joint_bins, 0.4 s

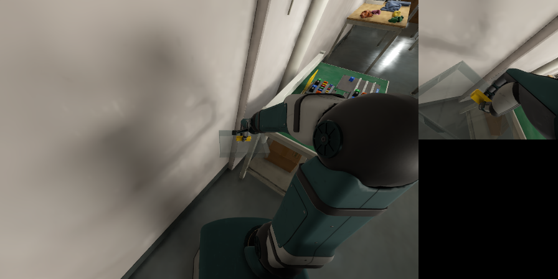R joints 1 5 132 7 0, 509 9 926, 0 0 -100, 100 -1 0, 10, tips 14 33 124, 19 58 126, 5 59 125. Torso joints 549. Base. Head 0 50. Camera 17 173 1496, 64 0 -77, 0 -100 0

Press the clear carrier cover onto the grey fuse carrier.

128 127 128 129 128 0 128 128 128 128 128 128 128 128 128 158 128 128 128 128 128
